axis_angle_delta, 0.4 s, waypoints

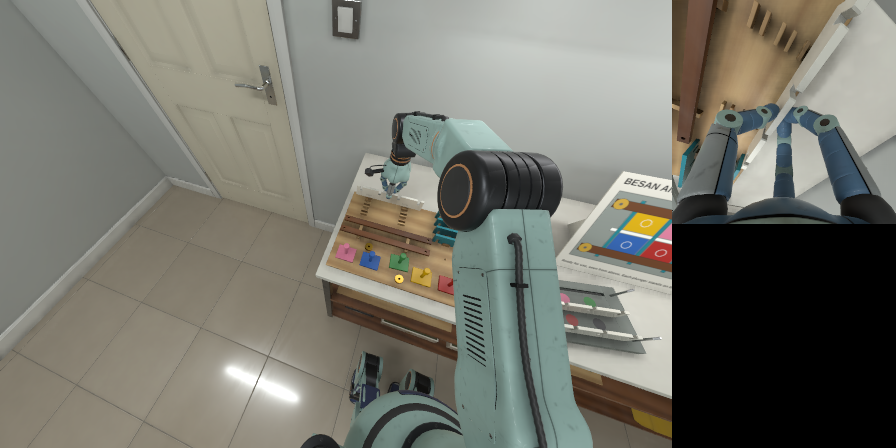R 587 226 871, 1 0 -100, 100 1 1, 2, tips 0 -14 146, 4 4 146, -6 4 145. Base. Head 19 58. Camera 41 233 1473, 51 18 -84, 33 -94 0

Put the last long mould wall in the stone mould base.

position: -1.1 -4.4 7.9; rotation: 0.56 -0.02 0.83 0.9; gripper: 1.9; thumb: 0.0 2.2 -1.3; index: -2.5 -1.6 -2.3; middle: 2.4 -1.4 -2.1
base: 0.0 0.0 0.0
